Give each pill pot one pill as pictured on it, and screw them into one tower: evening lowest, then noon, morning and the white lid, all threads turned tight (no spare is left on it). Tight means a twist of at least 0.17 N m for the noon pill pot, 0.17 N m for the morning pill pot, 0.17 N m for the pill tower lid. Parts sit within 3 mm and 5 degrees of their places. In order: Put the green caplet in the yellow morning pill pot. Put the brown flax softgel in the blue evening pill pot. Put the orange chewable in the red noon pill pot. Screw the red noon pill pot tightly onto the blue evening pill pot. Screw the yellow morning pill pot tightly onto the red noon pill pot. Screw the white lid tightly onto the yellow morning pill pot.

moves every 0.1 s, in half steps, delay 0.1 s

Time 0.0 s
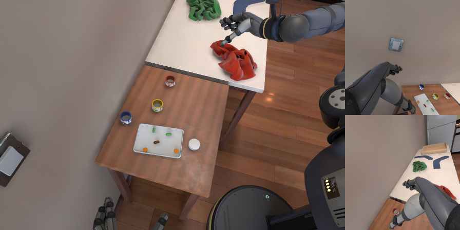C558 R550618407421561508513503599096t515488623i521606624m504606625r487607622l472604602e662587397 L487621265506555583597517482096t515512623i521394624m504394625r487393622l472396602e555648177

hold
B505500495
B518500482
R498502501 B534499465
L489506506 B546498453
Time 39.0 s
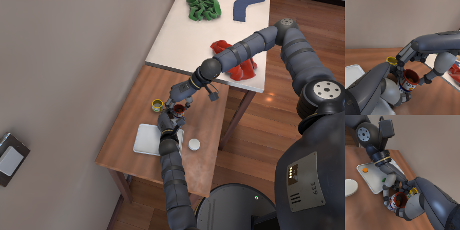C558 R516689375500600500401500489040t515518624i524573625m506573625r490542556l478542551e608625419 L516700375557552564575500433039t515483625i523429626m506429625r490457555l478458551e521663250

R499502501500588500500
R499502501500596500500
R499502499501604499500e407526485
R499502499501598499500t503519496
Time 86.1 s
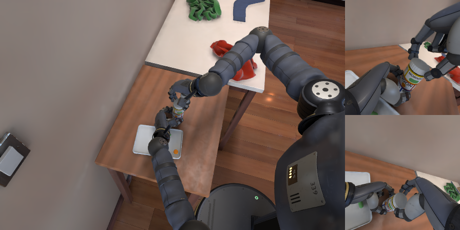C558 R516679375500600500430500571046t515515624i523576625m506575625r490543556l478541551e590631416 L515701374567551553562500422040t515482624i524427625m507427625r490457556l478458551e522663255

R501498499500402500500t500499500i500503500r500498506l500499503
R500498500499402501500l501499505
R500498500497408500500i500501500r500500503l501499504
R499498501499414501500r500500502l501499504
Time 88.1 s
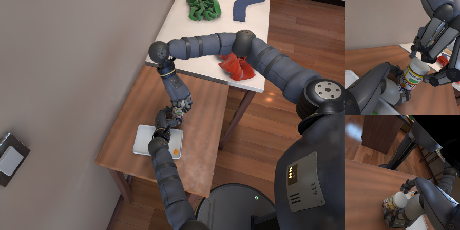C558 R516678374500600500569499427054t515512624i524581625m506581625r490540566l478539560e571631408 L515701374567551553562500422040t515482624i524427625m507427625r490457556l478458551e522663255

Rt500503500i500498500m500498500
R499500501501504501500t500505500i500495500m500495500
Ri500495500
R500500500500502500500t500505500i500495500m500495500
R500500500500504500500t500504500i500495500m500495500
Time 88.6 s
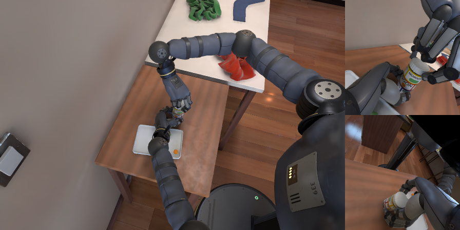C558 R516678375500600500567500426046t515516625i524577625m506577625r490540566l478539560e571631409 L515701374567551553562500422040t515482624i524427625m507427625r490457556l478458551e522663255

R500500500500510500500t500504500i500495500m500495500
R500502500500532500500i500499500m500499500
R500502500500558500500t502510498i499497499m500496498r500501498l501500498
R500502500500584500500t502517496i499493498m500493497r500500497e566494529
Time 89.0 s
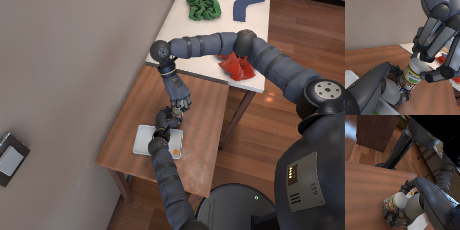C558 R516678374500600500559500419042t514518625i524574626m506574626r490540566l478539560e573631410 L515701374567551553562500422040t515482624i524427625m507427625r490457556l478458551e522663255

R500502500500600500500t502517496i499492498r500500497l501500497
R500500500499608501500t501517497i499490499m500491498r500500497
R500500500499610501500r500500497l501500497
R499500501499608501500r500500497
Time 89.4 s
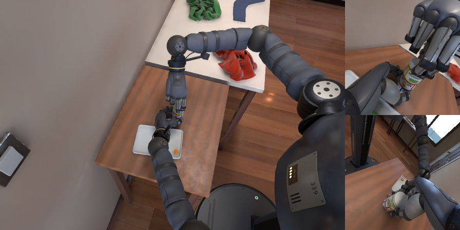C558 R516679375501600500484500401039t515520624i524574625m506574625r490540562l479539556e595629417 L515701374567551553562500422040t515482624i524427625m507427625r490457556l478458551e522663255

R499500501501604501500i499491498r500500497l500500498
R500500500501596501500r500501497l500500498
R500502500499586501500
R500502500499580501500r500501498l500501498
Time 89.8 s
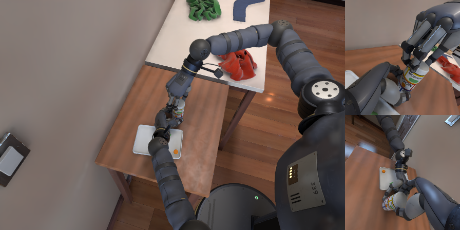C558 R516679375500600501422501438039t515519624i524573625m506574625r490540558l479539553e608625419 L515701374567551553562500422040t515482624i524427625m507427625r490457556l478458551e522663255

R500502500500578500500
R500502500500578500500
R499500501500582500500r499501499l500501499e479500499
R497500500500590500500
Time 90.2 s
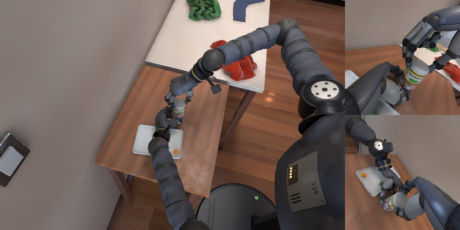C558 R516679375500600500402500483039t514519624i524573625m506574625r490541557l479540552e610625419 L515701374567551553562500422040t515482624i524427625m507427625r490457556l478458551e522663255

R496500502500596500500
R497502503500602500500t502518497r500502499l500501500
R499500501500604500500 Lt503463488m499517495
R499500501503586500500
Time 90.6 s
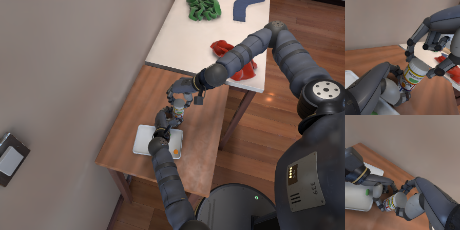C558 R516679375500600499418501557039t514519625i524573625m506573625r490543556l478542551e593630416 L515701374567551553562500422040t515482624i524427625m507427625r490457556l478458551e522663255

R497500500503558500500
R500500500501530499500
hold
hold
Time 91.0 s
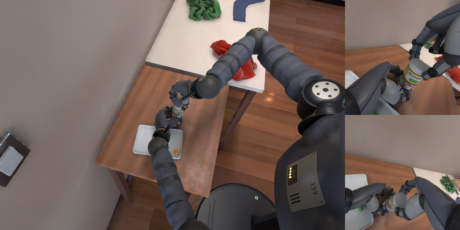C558 R516679375500600500444500583039t514519625i524573625m506573625r490543555l478542551e584632414 L515701374567551553562500422040t515482624i524427625m506427626r490457556l478458551e522663255

R499500501500500500500
Rt502514497i499494499m500494498
R500500500500498500500t501505500i500498500m500498500
R500500500500496500500t500499500i500501500m500501500
R500500500500490500500t500498500i500502500m500502500
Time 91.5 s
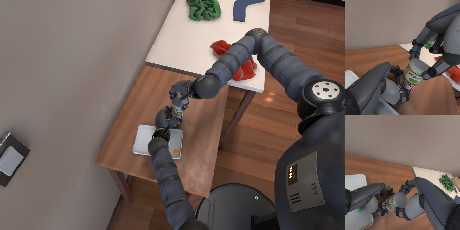C558 R516679375500600500444500583041t515518625i524574625m506574625r490543555l478542551e585632414 L515701374567551553562500422040t515482624i524427625m506427626r490457556l478458551e522663255

R500500500500480500500t500497500i500503500m500504500
R500502500500458500500t500497500i500504500m500504500
R500502500500436500500t500495500i500505500m500505500r500498504l501498503
R500500500500414500500t500497500i500504500l500499503
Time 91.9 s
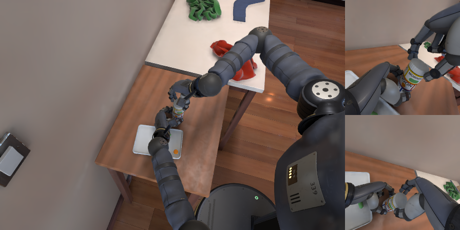C558 R516679375500600500431500572047t515515625i524577625m506577625r490543555l478542551e589631415 L515701374567551553562500422040t515482624i524427625m506427626r490457556l478458551e522663255

R501500499500402500500r500498507l501498505
R500498500499402501500r500500504
R500500500499408501500r500500504l500500502
R500500500499414501500t500501500l500500502
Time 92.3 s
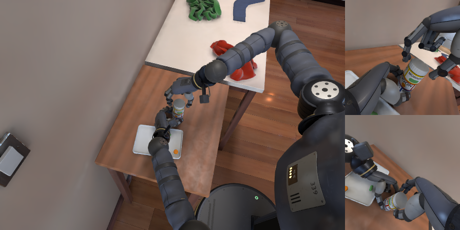C558 R516679375501600501400501506054t515512625i524580625m506581625r490541563l479539557e608626418 L515701374567551553562500422040t515482624i524427625m506427626r490457556l478458551e522663255

R500498500499418501500r500500502
R499498501499420501500r500500502e496492502
R499500501499418501500l501500501
R499500499500414500500r500499501
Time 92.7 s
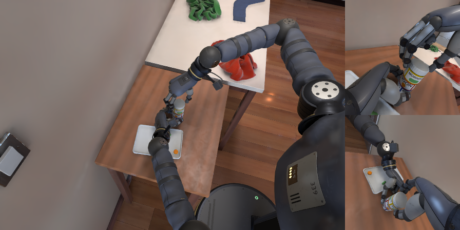C558 R516679375500600500411501454053t515513625i524580625m506581625r490541565l478539558e609624419 L515701374567551553562500422040t515482624i524427625m506427626r490457556l478458551e522663255

R500500497499410499500l500500501
R500500497499402499500
R501500499500394500500
R500500500500392500500
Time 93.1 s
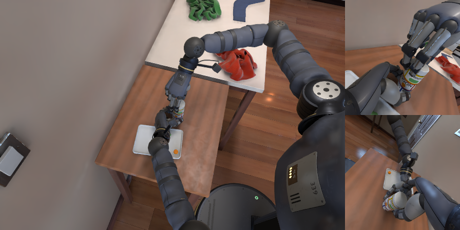C558 R516679375501600500467500406053t515513625i524580625m506581625r490540566l478539559e594628417 L515701374567551553562500422040t515482624i524427625m506427626r490457556l478458551e522663255

R500500500500392500500e407512474
R500500500500392500500
R500500500500400500500
R500500500501424499500
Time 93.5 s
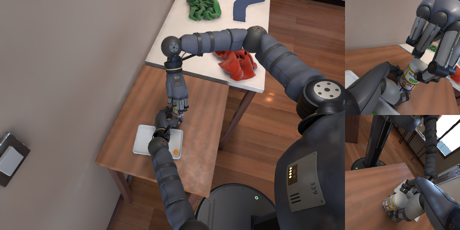C558 R516679375500600499544499410053t515513625i524580625m506581625r490540566l478539559e576631411 L515701374567551553562500422040t515482624i524427625m506427626r490457556l478458551e522663255

R500500500503452500500
R501500501503478500500
hold
hold
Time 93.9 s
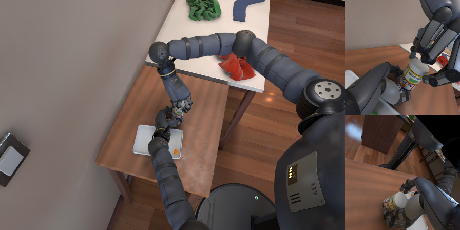C558 R516679374500600500569500427053t515513625i524580625m506581625r490540566l478539559e571631409 L515701374567551553562500422040t515482624i524427625m506427626r490457556l478458551e522663255

R500502500500500500500
hold
hold
R500500500500502500500t500505500i500495500m500495500
R500500500500504500500
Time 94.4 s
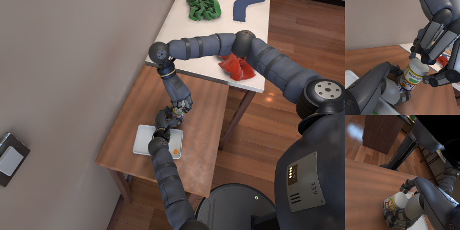C558 R516679375500600500569500427053t515513625i524580625m506581625r490540566l478539559e571631408 L515701374567551553562500422040t515482624i524427625m506427626r490457556l478458551e522663255

Rt500505500i500495500m500495500
R500500500500502500500t500505500i500495500m500495500
R499500499500504500500t500500499i500495500m500495500
R499500499500510500500t500502500i499499500m500499500
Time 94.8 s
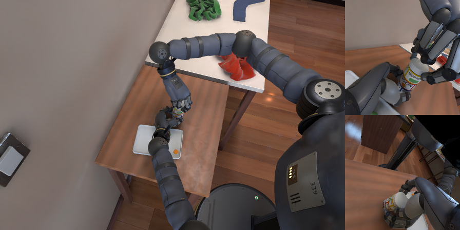C558 R516679375500600500567500426042t515517625i524574626m506575626r490540566l478539559e572631409 L515701374567551553562500422040t515482624i524427625m506427626r490457556l478458551e522663255

R500500500500532500500t501514497i499495499m500495498r500500499l501500499e522492512
R500500500500558500500t503527494i499490498m500490497r500500497l501500497
R501500501500582500500t503533490i498485496m499485495
R500500500500600500500t503531491r500500497l501500497
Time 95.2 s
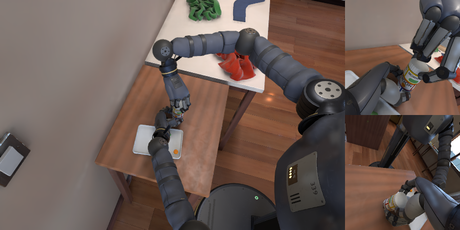C558 R516679374500600500541500409039t515520624i524573625m506574625r490540564l479539557e580631413 L515701374567551553562500422040t515482624i524427625m506427626r490457556l478458551e522663255

R499500501500608500500t503532490i498483496m499483494r500500497
R499500501501608501500r500500497l500500498
R500500500501606501500r500500497l500500498
R500500500500604503500
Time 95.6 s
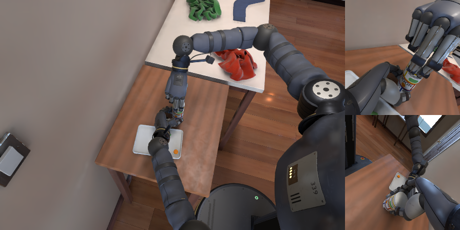C558 R516679375501600501465501406038t514520624i524573625m505574625r490540561l479540555e599628418 L515701374567551553562500422040t515482624i524427625m506427626r490457556l478458551e522663255

R499500501499596501500r500501497l500501498
R499500501499586501500
R500500500500580500500
R500502500500580500500r500501499l500501499
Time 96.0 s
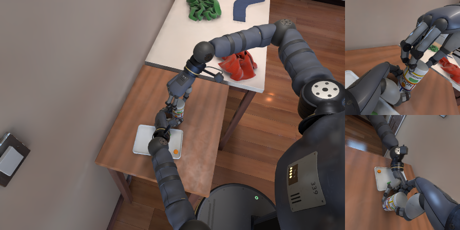C558 R516679375500600500414500449038t514520624i524573625m505574625r490541558l479540552e609625419 L515701374567551553562500422040t516482624i524427625m506427626r490457556l478458551e522663255

R500502500500582500500
R499500501500584500500e479500499
R497500503500590500500r499501499l500501499
R496500502500594500500
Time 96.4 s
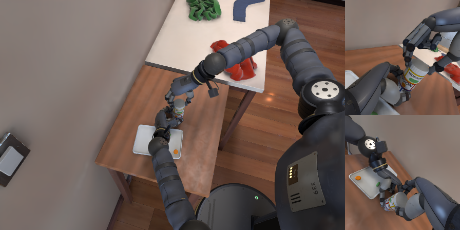C558 R516679375501600500400501498038t514520624i524573625m505574625r490541557l478541551e608625419 L515701374567551553562500422040t516482624i524427625m506427626r490457556l478458551e522663255

R497500500501590501500
R499500501501582501500
R499500501500570500500
R499500501501556499500t508532491r500501500
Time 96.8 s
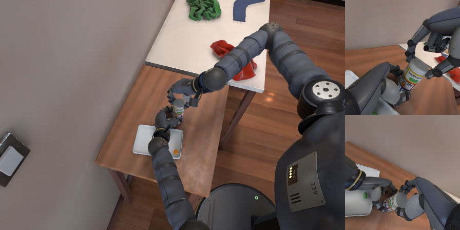C558 R516679375499600500423500564038t511520624i525572625m506574625r490542556l478542551e591630416 L515701374567551553562500421040t515481624i524427625m506427626r490457556l478458551e522663255

R501500501501542499500e454504488
R501500501501530499500
Rt513532490
L499502499
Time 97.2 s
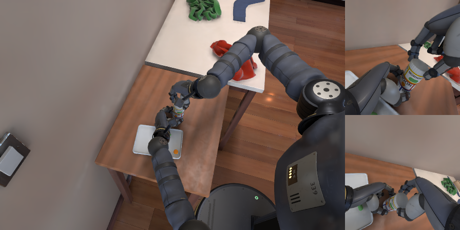C558 R516679375500600500443500582037t507520624i525571625m506574625r490543556l478542551e584631414 L515700374568551553561500421040t514481624i524426626m507426626r490457556l478458551e522663255

Rt515533490i496486496
hold
Rt516533490 L500500500500500500500
R500500500500504500500 Lt505465489i497521494m499520494
